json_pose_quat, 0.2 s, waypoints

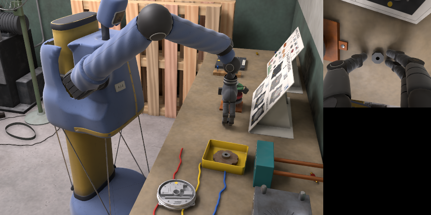R 681 55 24, 0 0 -100, 40 -92 0, 50, tips 0 -39 177, 15 34 179, -15 34 179. Base. Camera 1079 -1311 820, -42 77 -47, 88 48 -1
{"arm": {"position": [0.681, 0.055, 0.024], "rotation": [0.001, 0.979, 0.202, 0.000], "gripper": 0.050, "thumb": [0.000, -0.039, 0.177], "index": [0.015, 0.034, 0.179], "middle": [-0.015, 0.034, 0.179]}, "base": [0.000, 0.000, 0.000]}

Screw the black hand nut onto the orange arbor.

{"arm": {"position": [0.681, 0.056, 0.022], "gripper": 0.042, "thumb": [0.000, -0.033, 0.175], "index": [0.015, 0.028, 0.177], "middle": [-0.015, 0.027, 0.177]}}
